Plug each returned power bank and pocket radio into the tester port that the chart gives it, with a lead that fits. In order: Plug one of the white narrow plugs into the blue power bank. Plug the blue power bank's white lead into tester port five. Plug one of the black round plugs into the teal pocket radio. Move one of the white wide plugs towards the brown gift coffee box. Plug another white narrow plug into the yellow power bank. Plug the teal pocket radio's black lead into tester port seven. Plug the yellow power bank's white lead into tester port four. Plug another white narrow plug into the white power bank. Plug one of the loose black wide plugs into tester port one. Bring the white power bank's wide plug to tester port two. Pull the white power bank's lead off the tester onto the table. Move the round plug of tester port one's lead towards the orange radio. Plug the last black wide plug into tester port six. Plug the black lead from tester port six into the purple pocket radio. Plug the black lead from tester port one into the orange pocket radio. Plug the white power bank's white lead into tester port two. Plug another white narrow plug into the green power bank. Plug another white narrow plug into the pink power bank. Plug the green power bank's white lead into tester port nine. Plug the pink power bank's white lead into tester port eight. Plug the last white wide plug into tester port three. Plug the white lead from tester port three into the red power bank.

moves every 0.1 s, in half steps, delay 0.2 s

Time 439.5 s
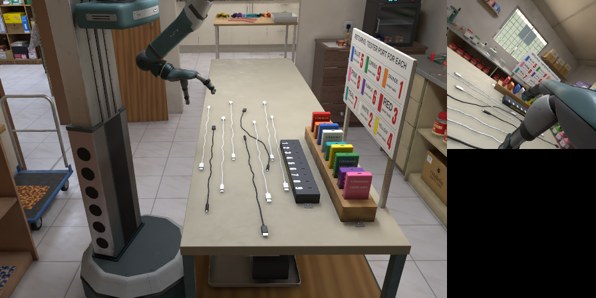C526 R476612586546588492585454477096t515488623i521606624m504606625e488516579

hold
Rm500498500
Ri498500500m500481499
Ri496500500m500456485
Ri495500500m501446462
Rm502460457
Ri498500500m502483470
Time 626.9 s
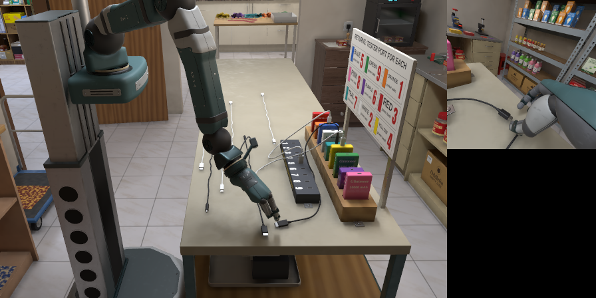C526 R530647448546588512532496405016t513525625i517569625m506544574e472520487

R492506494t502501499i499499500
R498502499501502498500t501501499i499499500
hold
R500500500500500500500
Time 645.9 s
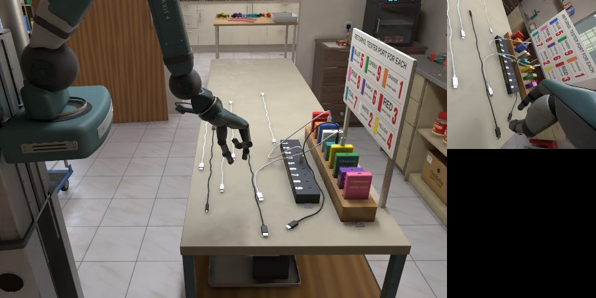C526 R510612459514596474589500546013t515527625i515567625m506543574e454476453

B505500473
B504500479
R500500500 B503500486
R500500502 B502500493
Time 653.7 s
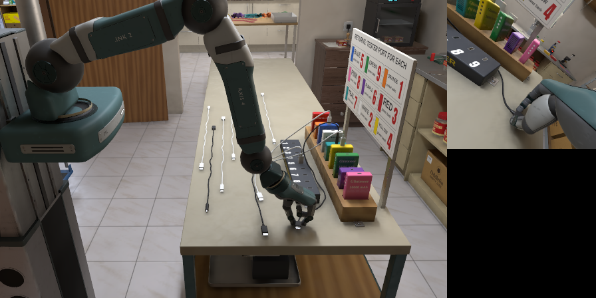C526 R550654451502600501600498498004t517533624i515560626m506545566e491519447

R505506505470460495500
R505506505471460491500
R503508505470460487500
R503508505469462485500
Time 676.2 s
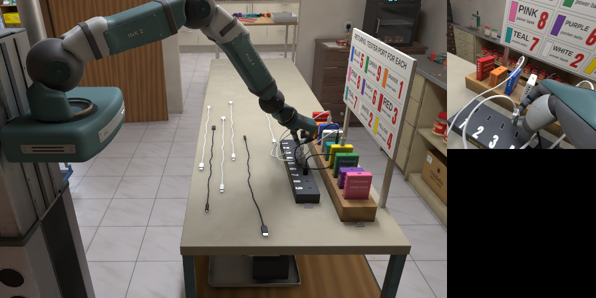C526 R565636534504591540600496500003t515534624i516559625m507545563e484523484

R496518493
R500510500
R500506500
R500504500
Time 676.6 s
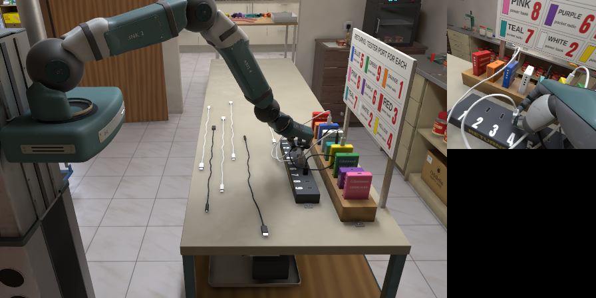C526 R563641531505590543600497495003t514534624i516559626m507545563e485525484

R500504500
hold
hold
hold
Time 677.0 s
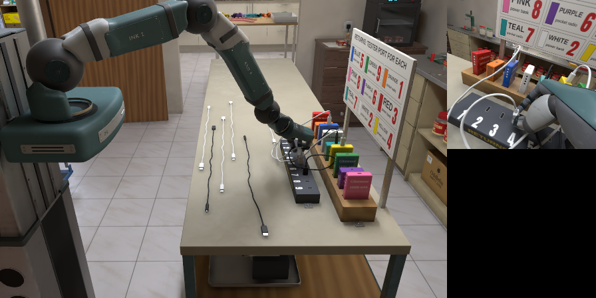C526 R563642532505590543600496495002t514534624i516559626m507545563e485526484

hold
hold
hold
hold
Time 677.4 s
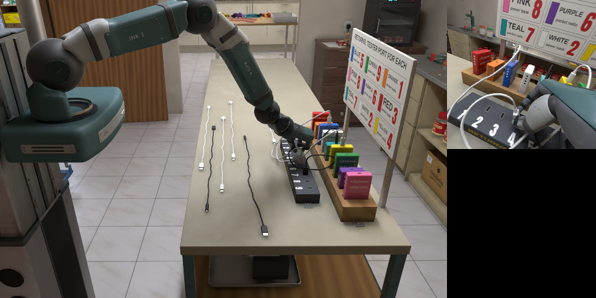C526 R563642532505590543600496495002t514534624i516559626m507545563e485526484

Rt503515495i502486495
R499500496t503513496i502488496
R500500492502502500500t502511497i501489497
R500500490t502510497i501491497
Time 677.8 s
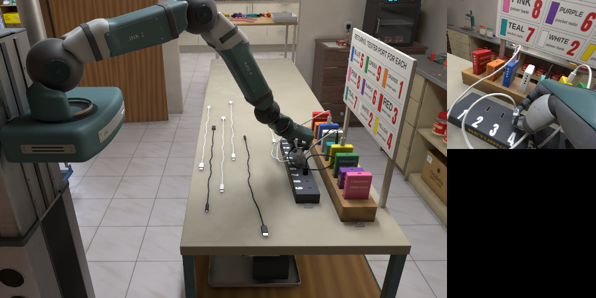C526 R563642532505590543600496495003t514534624i516559626m507545563e485525484

R500502492502502500500t501509497
R501500496t501509498i501491498
Rt501508498i501492498
Rm500500501
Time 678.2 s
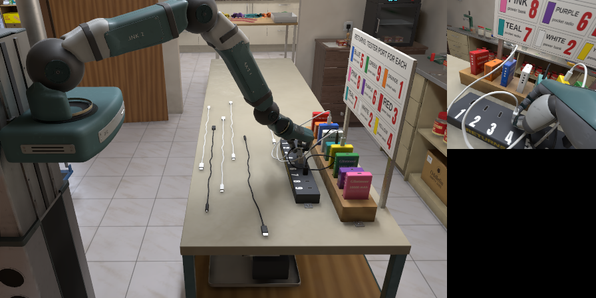C526 R563642530506589544600496494003t515534624i516560626m507545563e485525483

hold
Rt501511497i502489496m500500502
Rt502520493i504481492m500500502
Rt503530487i505471486
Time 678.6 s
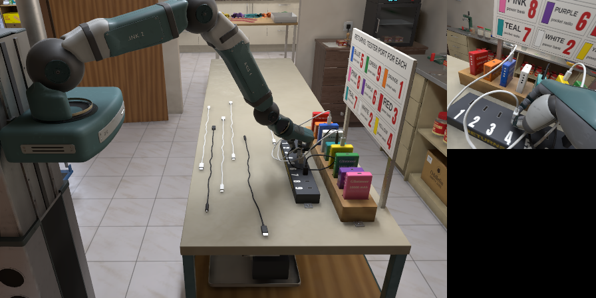C526 R563641530507589544600496494003t515534625i515560626m507545564e485525483

R500502498502500500500t504533486i505469485m500500499
R498502499501500498500
R498506500499498496500t505532486
R499508502496494499500m500501499
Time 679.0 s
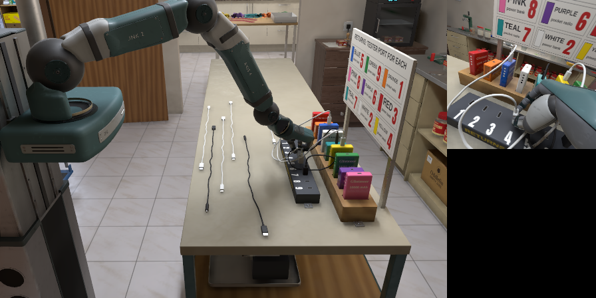C526 R563641530507589545600495493002t513535624i517559626m507544564e485525483

R499512502492494502500
R498514500492494502500
hold
hold
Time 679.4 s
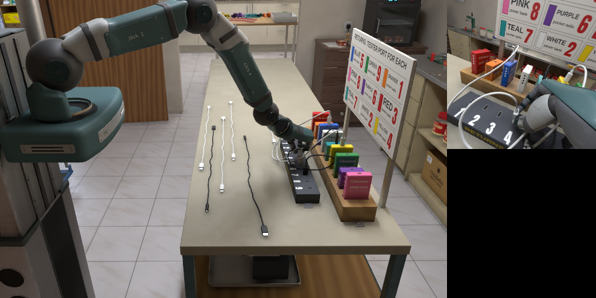C526 R563642530507591542600494497002t514535624i516559626m507545563e485525483

hold
R497518497503504503500t505534484i506467483
R499522494505508505500t505535482i506465481
R497524495501504506500t505536482
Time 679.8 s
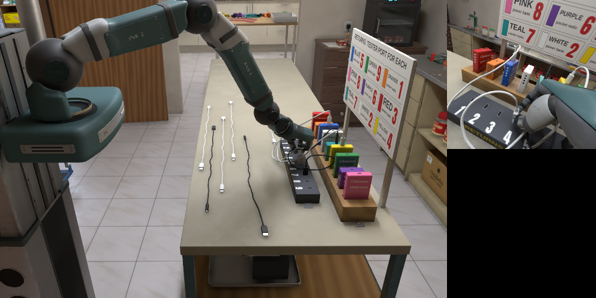C526 R563642530506591541600494498002t514535624i516559626m507545563e485526483

R495526497495498503500
hold
hold
hold
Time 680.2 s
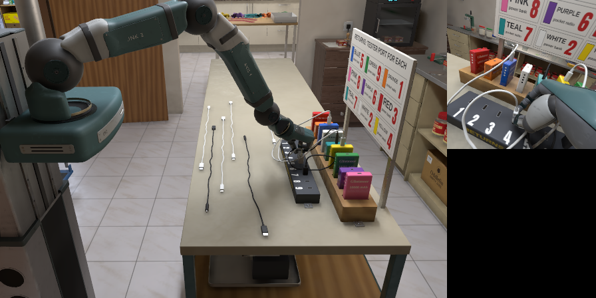C526 R563642530506591542600495496001t515536624i517560626m507546563e485526483

R497518497t504533484i506466482
R497510497t504530487i505469485
R496506499499500502500t503528488i504471487
R496502499t503527489i505473488
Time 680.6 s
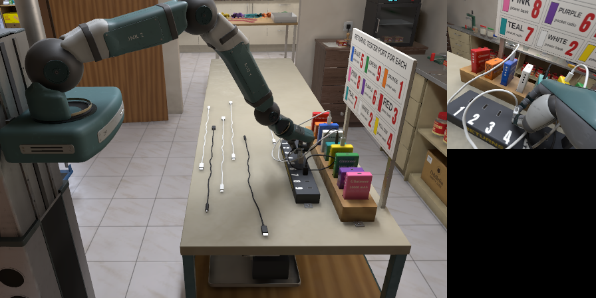C526 R563642530506591542600495496002t515536624i516560626m507546563e485525483

Rt503525490
Ri504474489
R498502500t503524491i505475490
hold
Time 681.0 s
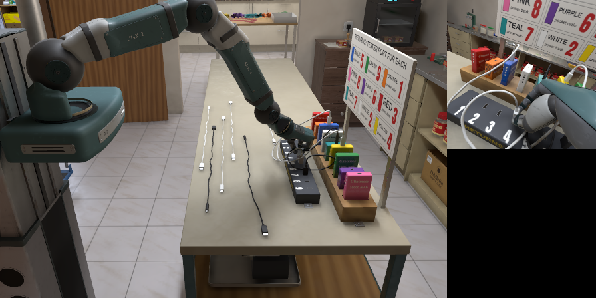C526 R562642529505591541600496496002t514535624i515560626m507546563e485525483

Ri504476490
hold
R500502500t503522492i503477491
R500498500i498478491
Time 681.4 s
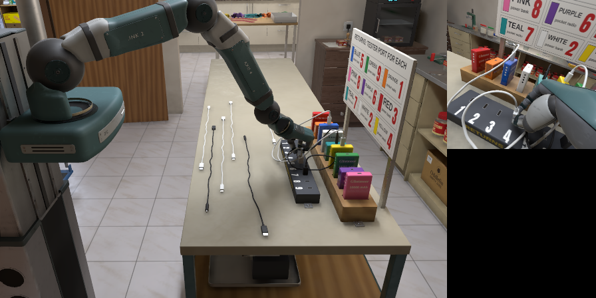C526 R562642529505591541600496497002t514536625i519560626m507546563e485525483

R500496502502502500500t506519493i496480491
R501498504506504500500
R501500506506506500500
R501500506
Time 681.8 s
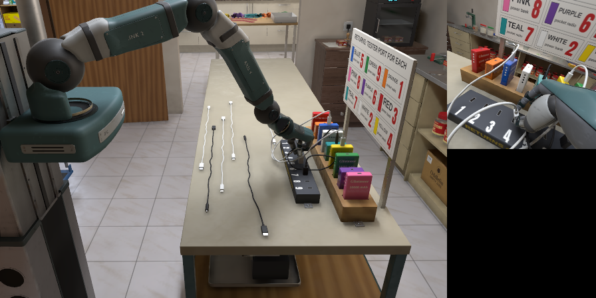C526 R562641530505590542600496496001t510536624i518560626m507546563e485525483

R501502504502500500500
Rt505520493i503480492
R500504500
R500506500
